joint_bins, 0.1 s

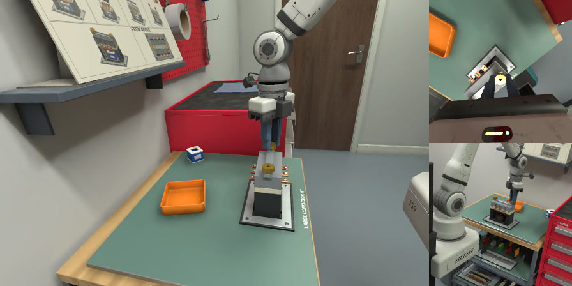R joints 12 16 121 0 43 -156, 475 -86 955, -1 0 -100, -58 -81 0, 23. Torso joints 483. Base. Camera 429 458 1199, 31 -86 -40, -95 -31 -7

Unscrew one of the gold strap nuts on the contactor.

128 128 128 128 128 128 79 128 128 128 128
